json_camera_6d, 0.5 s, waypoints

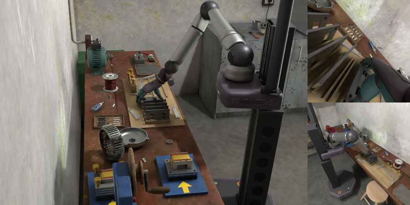R -20 1 2085, -4 83 55, -97 10 -22, 96, tips 16 -19 119, 21 114 119, 4 111 121, -13 110 120, -28 108 99. Base. Camera 994, 2 -89 -46
{"arm": {"position": [-0.020, 0.001, 2.085], "rotation": [0.237, 0.547, -0.803, -0.971, 0.097, -0.220], "gripper": 0.096, "thumb": [0.016, -0.019, 0.119], "index": [0.021, 0.114, 0.119], "middle": [0.004, 0.111, 0.121], "ring": [-0.013, 0.110, 0.120], "little": [-0.028, 0.108, 0.099]}, "base": [0.000, 0.000, 0.000]}

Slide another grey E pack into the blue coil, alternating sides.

{"arm": {"position": [-0.020, 0.006, 2.089], "rotation": [0.233, 0.636, -0.736, -0.971, 0.108, -0.213], "gripper": 0.096, "thumb": [0.016, -0.023, 0.117], "index": [0.021, 0.118, 0.116], "middle": [0.004, 0.116, 0.118], "ring": [-0.013, 0.114, 0.117], "little": [-0.028, 0.112, 0.096]}, "base": [0.000, 0.000, 0.000]}
